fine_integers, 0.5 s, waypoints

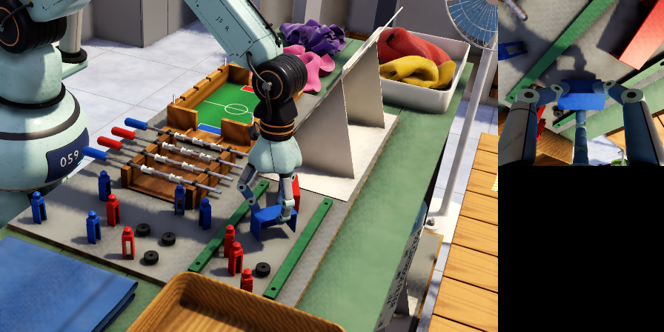R 575 -82 75, 5 -5 -100, 94 33 3, 46, tips 0 -29 146, 26 14 146, -30 17 147. Base. Camera 885 -962 726, -32 79 -52, 91 41 6
57544,-8204,7537,17801,25056,-140,4592,0,-2904,14644,2574,1411,14585,-3000,1701,14655,0,0,0

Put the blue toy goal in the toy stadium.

56870,-7655,9710,16750,25777,-103,3090,0,-2643,14590,2188,1451,14539,-2284,1283,14460,-5,3,0
